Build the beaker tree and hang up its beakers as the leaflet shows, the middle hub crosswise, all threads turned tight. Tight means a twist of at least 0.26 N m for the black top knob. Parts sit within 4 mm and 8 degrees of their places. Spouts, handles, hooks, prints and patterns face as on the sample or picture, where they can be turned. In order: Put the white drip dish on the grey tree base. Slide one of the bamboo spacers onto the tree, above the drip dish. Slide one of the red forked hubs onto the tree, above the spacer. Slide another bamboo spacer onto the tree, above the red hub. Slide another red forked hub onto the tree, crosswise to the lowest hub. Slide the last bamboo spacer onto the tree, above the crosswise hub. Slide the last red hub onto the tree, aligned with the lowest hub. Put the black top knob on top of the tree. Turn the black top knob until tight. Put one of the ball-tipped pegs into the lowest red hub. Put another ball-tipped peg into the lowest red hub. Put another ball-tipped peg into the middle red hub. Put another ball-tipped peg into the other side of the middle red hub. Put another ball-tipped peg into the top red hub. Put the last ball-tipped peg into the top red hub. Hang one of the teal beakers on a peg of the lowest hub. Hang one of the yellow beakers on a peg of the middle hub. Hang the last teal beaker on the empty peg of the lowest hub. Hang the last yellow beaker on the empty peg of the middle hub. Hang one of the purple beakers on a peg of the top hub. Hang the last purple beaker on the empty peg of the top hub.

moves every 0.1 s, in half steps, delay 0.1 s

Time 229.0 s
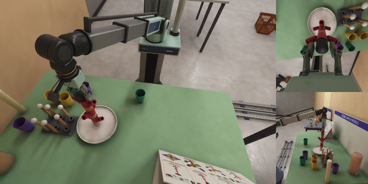C555 R444620329500600501403500526048e455572349

R500500500500388498500
R500500500500364498500
R500500500500354498500
R500500500500350498500
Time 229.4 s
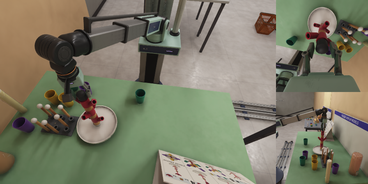C555 R444620328500600501402500478048e455572349

R500500500500348498500
R500500500500348498500
R500500500500348498500
R500500500500348498500
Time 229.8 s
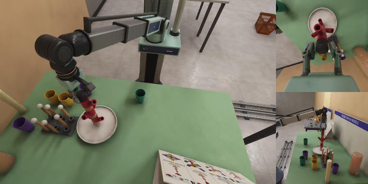C555 R444620329500600501459501409048e455572349

R500500500500348498500
R500500500500350498500
R500500500500350498500
R500500500500348498500
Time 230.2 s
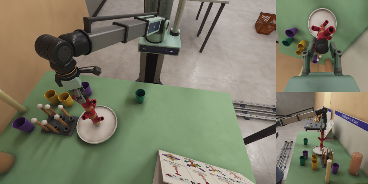C555 R444620328500600501540501408048e455572349

R500500500500348498500
R500500500500348498500
R500500500500348498500
R500500500500348498500
